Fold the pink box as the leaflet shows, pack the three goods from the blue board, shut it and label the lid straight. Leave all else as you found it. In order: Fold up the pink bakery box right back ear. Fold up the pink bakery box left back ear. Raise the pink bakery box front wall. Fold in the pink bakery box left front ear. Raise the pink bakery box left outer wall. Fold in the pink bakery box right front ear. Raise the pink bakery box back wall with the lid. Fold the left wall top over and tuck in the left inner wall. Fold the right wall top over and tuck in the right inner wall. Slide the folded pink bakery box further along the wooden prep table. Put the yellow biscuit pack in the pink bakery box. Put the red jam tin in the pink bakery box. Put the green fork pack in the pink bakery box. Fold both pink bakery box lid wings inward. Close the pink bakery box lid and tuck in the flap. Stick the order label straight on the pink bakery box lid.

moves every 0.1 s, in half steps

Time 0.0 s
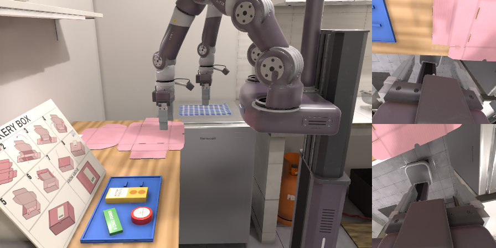C519 R520587573501600500511500599094e541464560 L481590503500600500512500599094e516477478

R501498497 L501498497
R501492497 L501492497
R502478499e502482499 L502478499e500482500
R504464498e500466500 L504464498e500466500
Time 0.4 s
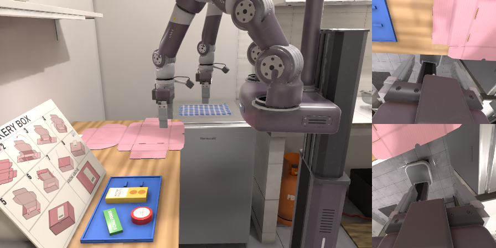C519 R520585573501600500511500599094e542463560 L481588503500600500512500599094e516476478

R504458498e496458502 L504458498e498458501
R503464497e494464502 L503466497e496466502
R501478497e496480502 L501480497e496480502
hold
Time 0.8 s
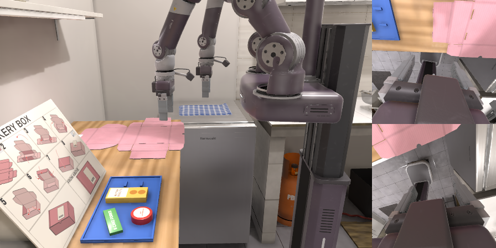C519 R520578573501600500512500599094e541456560 L481582503500600500512500599094e515469479

hold
hold
hold
hold
